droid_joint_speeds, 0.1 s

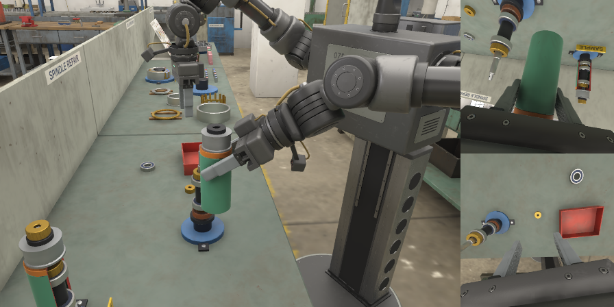R joints 129 19 -120 95 -71 35 -2, 540 -185 1070, 0 1 -100, -28 -96 0, 58. L joints 107 38 -103 113 -35 -18 119, 624 88 1055, 60 -55 -58, 68 74 0, 57. Torso joints 680. Base. Camera 909 569 1353, -50 -75 -44, -84 55 2

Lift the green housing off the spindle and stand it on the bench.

[-0.02, 0.04, 0.02, 0.01, 0.00, -0.04, 1.94, 0.47, -0.46, 0.26, -0.13, -0.16, 0.44, 0.06, -0.70, 0.57, 0.005, 0.000, 0.000, 0.00]
